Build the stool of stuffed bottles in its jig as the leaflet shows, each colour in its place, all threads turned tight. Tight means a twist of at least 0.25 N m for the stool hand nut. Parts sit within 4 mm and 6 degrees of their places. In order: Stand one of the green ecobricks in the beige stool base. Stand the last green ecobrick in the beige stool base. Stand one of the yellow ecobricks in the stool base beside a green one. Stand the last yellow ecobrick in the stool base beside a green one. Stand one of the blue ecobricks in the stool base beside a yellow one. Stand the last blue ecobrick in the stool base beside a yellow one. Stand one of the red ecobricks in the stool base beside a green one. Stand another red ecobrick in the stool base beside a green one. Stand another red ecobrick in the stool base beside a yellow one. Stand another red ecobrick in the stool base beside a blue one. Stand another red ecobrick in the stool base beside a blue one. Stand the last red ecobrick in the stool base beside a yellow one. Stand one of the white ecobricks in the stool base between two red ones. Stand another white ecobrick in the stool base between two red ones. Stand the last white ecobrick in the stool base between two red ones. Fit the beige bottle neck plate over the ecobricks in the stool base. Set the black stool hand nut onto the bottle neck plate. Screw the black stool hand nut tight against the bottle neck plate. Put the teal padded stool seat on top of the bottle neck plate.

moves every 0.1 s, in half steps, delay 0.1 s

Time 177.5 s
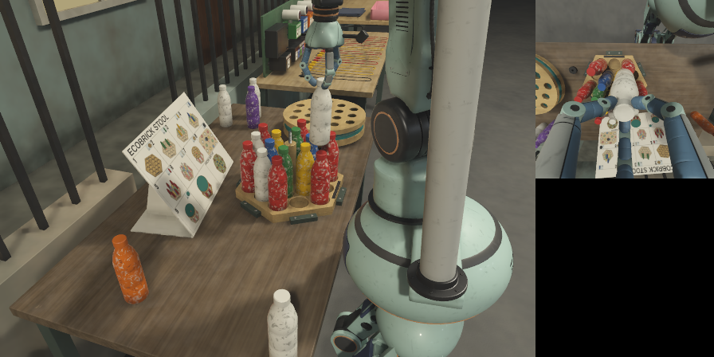C532 R530583499499600499425498434024t500479646i516510645m483510645e552485424

R524502540
R512502520
hold
hold
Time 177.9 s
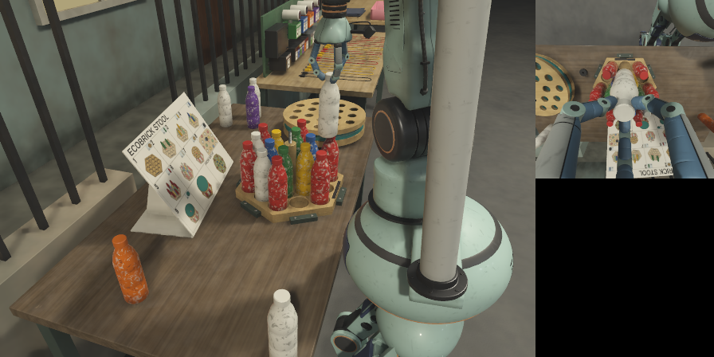C532 R536584508499600500425499434024t500479646i516510645m483510645e551486431

hold
hold
R498520499501502498500
R496544498
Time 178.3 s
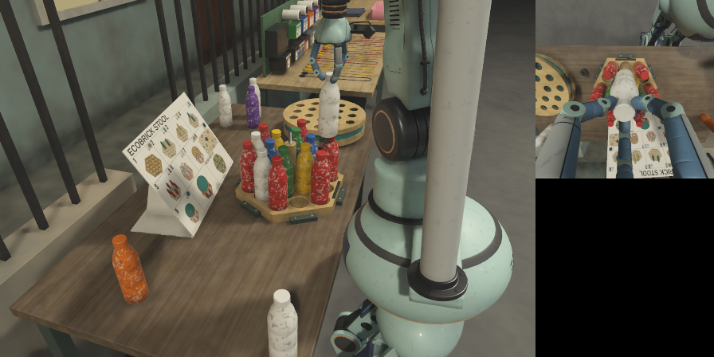C532 R536584508499600500425500434024t500480646i516510645m483510645e551486431

R495564497
R496580495
R497590496502500501500
R498594499
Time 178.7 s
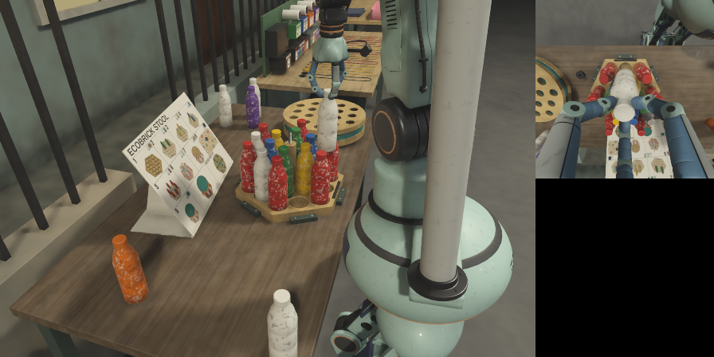C532 R535597508500600500424500435024t500479646i516510645m483510645e549488437

R500594500
R500590500
R501578498t500515493m517489490
R501564498
